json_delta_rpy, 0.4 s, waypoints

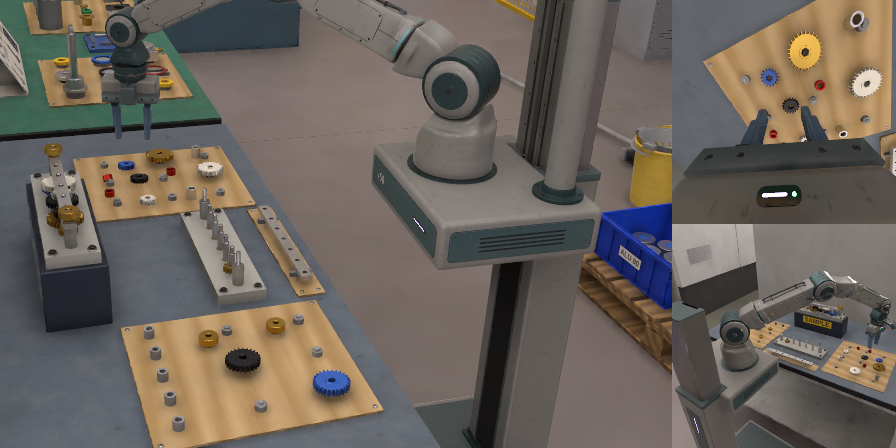R 596 -416 99, 0 0 -100, -97 26 0, 48. Base. Camera 768 1485 870, -28 -84 -46, -96 29 5

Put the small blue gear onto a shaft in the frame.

{"arm": {"position": {"x": 11.0, "y": -42.5, "z": -44.0}, "rotation": {"roll": -0.5, "pitch": 0.1, "yaw": -1.0}}, "base": {"forward": 0.1, "left": 0.0, "turn_left": 0.0}}
